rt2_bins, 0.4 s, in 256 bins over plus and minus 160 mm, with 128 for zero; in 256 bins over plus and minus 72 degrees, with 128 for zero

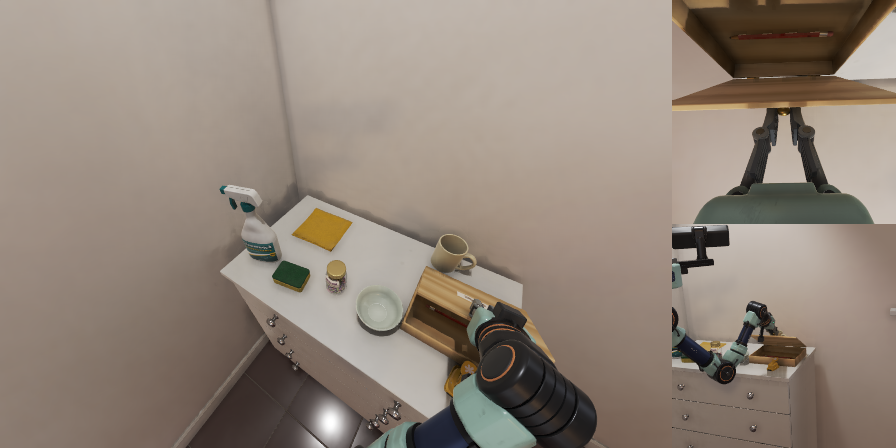R 589 103 156, 66 39 -65, -51 86 0, 15. Base. Camera 237 72 598, 33 62 -71, 89 -47 0

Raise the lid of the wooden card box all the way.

0 159 146 158 121 141 127 230 128 128 128
